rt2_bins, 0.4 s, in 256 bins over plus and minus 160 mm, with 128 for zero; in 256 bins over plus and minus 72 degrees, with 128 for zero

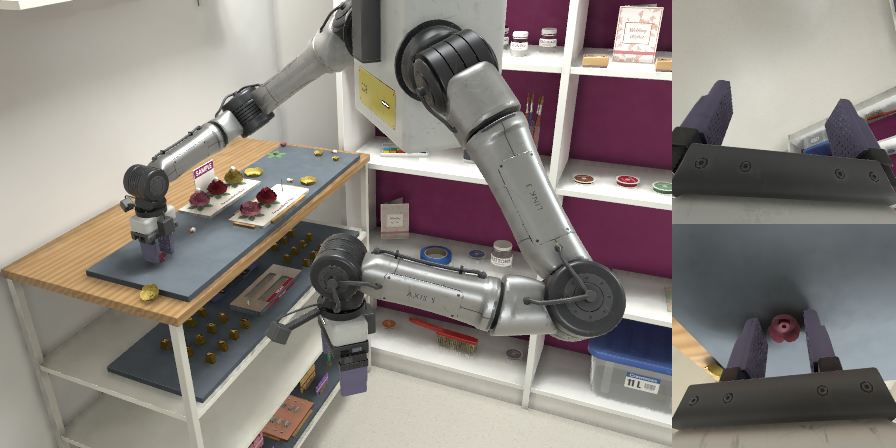R 538 -245 38, 0 0 -100, -70 -71 0, 39. L 267 363 112, 0 0 -100, 0 -100 0, 94. Base. Camera 462 1119 742, -22 -87 -45, -96 27 -4

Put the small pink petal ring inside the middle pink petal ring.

0 128 128 125 128 128 128 158 128 128 128 128 128 128 0 128 128 128
